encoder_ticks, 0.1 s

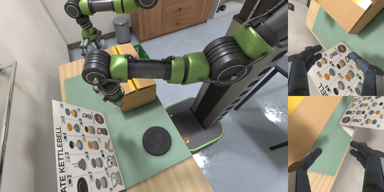R joints 24 32 57 0 -103 -71, 618 -366 259, 26 55 -79, 65 51 56, 70, tips 0 -44 145, 12 43 147, -12 43 147. L joints -20 26 72 1 -106 -38, 611 -40 289, 23 -53 -82, -48 67 -57, 69, tips 0 44 146, 12 -43 147, -12 -43 147. Torso joints 816. Base. Camera 575 333 776, -18 -52 -83, -92 40 -5
2319,2411,2701,2048,874,1236,70,0,-44,145,12,43,147,-12,43,147,1818,2346,2872,2065,842,1611,69,0,44,146,12,-43,147,-12,-43,147,816,0,0,2048

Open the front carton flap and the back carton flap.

2388,2381,2742,2046,915,1015,70,0,-44,145,12,43,147,-12,43,147,1789,2282,2935,2059,869,1528,70,0,44,146,12,-43,147,-12,-43,147,816,0,0,2048
